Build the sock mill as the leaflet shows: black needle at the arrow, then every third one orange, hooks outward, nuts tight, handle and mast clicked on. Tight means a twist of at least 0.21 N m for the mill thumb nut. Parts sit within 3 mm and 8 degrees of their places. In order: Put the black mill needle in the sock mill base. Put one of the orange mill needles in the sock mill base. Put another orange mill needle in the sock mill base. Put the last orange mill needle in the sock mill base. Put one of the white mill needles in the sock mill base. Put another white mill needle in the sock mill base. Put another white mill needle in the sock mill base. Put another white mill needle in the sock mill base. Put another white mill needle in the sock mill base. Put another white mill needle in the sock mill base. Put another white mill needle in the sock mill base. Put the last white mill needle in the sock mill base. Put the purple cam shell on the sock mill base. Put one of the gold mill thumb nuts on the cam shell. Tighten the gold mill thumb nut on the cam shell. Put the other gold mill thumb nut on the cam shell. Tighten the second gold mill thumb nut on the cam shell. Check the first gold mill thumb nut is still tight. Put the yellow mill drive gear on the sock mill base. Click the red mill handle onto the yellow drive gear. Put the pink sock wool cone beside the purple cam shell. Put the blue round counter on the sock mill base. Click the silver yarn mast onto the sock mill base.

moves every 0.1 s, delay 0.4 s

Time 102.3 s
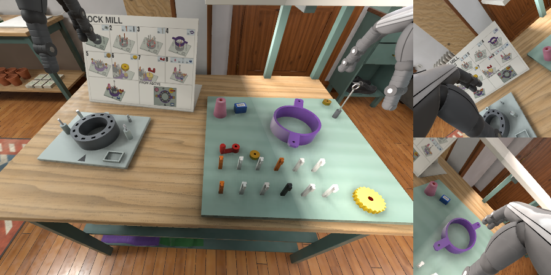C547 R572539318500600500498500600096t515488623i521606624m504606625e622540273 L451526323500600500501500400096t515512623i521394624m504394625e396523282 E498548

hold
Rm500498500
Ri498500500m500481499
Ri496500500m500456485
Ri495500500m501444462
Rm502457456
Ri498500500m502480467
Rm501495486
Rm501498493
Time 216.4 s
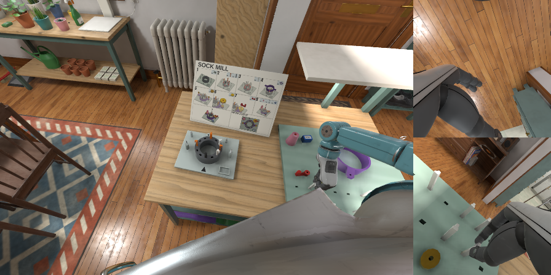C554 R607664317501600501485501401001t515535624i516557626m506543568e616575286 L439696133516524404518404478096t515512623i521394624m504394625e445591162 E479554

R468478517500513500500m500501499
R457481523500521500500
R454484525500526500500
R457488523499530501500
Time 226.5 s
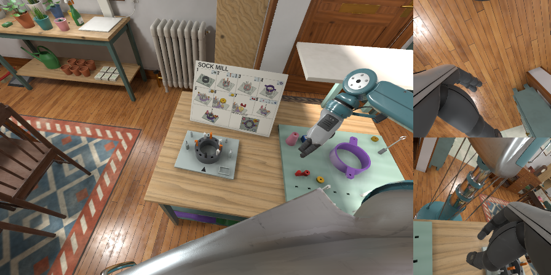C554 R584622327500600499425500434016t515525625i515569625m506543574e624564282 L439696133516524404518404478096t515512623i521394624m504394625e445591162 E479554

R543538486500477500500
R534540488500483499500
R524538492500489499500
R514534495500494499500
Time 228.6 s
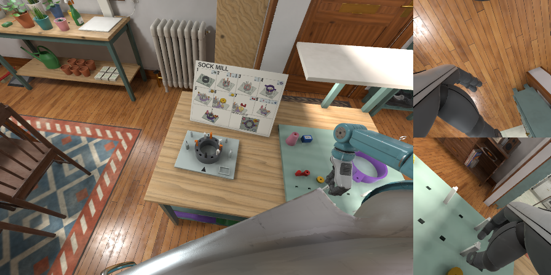C554 R619664315500600500485500401016t515525625i515569625m506543574e616577283 L439696133516524404518404478096t515512623i521394624m504394625e445591162 E479554

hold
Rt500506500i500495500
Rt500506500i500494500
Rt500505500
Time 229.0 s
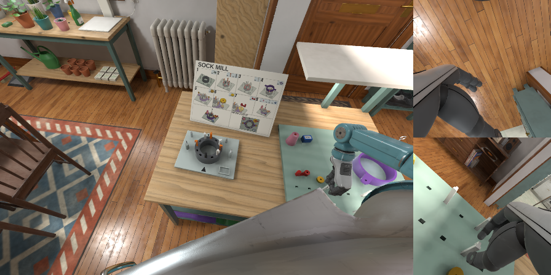C554 R619664315500600500485500401016t515525625i515568625m506543574e616577283 L439696133516524404518404479096t515512623i521394624m504394625e445591162 E479554

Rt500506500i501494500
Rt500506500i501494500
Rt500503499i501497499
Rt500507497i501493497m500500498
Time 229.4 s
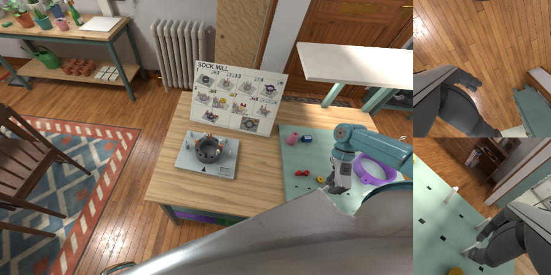C554 R619664315500600500485500401005t515533625i515562626m506543574e616577283 L439696133516524404518404478096t515512623i521394624m504394625e445591162 E479554

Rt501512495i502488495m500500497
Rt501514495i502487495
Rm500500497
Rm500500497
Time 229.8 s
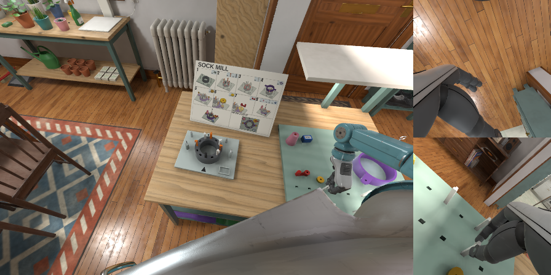C554 R619664315500600500485500401001t515535625i516559626m506544575e617577283 L439696133516524404518404478096t515512623i521394624m504394625e446591162 E479554

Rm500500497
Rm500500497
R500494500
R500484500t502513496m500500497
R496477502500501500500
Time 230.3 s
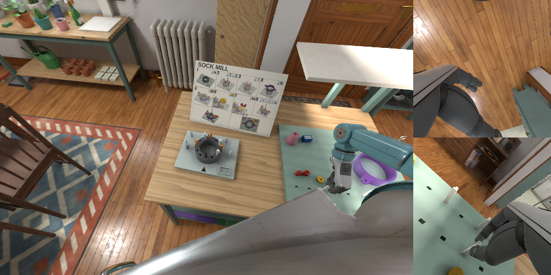C554 R619664315500600500485500401000t515536624i516558625m506544570e616577283 L439696133516524404518404478096t515512623i521394624m504394625e445591162 E479554

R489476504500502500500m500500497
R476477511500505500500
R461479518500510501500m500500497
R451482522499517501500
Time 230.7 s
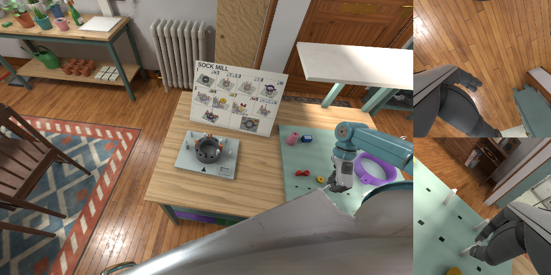C554 R619661315501600500485500401000t515536624i516558625m506544567e618574283 L439696133516524404518404479096t515512623i521394624m504394625e445591162 E479554

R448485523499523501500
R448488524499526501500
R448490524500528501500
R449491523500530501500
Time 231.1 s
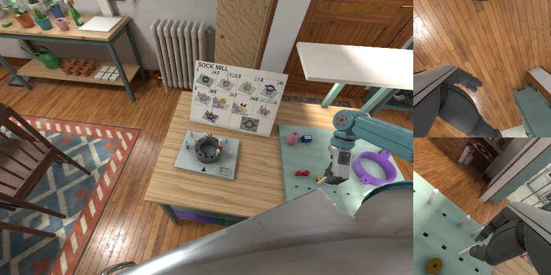C554 R609651320501600501477501403000t515536624i516558625m506544564e620571284 L439696133516524404518404479096t515512623i521394624m504394625e445591162 E479554

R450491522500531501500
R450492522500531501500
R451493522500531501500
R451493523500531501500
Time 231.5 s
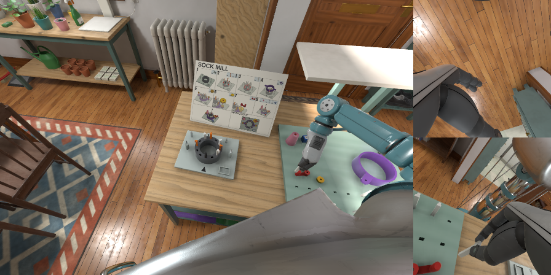C554 R586645330500600499444499417000t515536624i516558625m506544563e613578288 L439696133516524404518404479096t515512623i521394624m504394625e445591162 E479554

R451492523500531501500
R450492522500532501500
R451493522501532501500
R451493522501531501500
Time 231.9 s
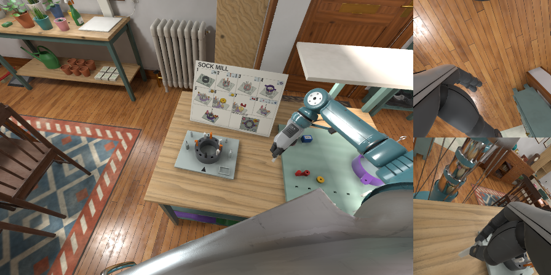C554 R564642339499600499413499451000t515536624i516558625m506544563e606585289 L439696133516524404518404478096t515512623i521394624m504394625e445591162 E479554

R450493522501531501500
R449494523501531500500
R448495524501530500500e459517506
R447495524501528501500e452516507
